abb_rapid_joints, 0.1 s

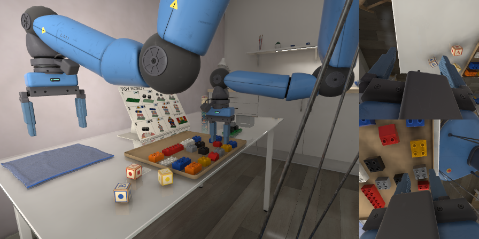R joints -18 -6 104 0 -99 97, 386 -118 62, 0 -1 -100, -98 -19 0, 41. L joints 20 19 96 0 -115 -20, 508 373 183, 0 0 -100, 0 -100 0, 94. Torso joints 714. Base. Camera -17 484 276, 70 -69 -19, -70 -71 -3
T_ROB_R: MoveAbsJ [-18.0,-5.5,104.2,-0.4,-98.8,97.0], vmax, fine, tool0;
T_ROB_R: g_MoveTo 41.4;
T_ROB_L: MoveAbsJ [20.1,18.9,95.8,0.0,-114.7,-20.1], vmax, fine, tool0;
T_ROB_L: g_MoveTo 94.0;
Set_torso [714.4];
Set_base [0.0,0.0,0.0];

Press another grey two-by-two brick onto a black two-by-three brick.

T_ROB_R: MoveAbsJ [-19.3,-5.7,102.4,0.0,-96.8,98.4], vmax, fine, tool0;
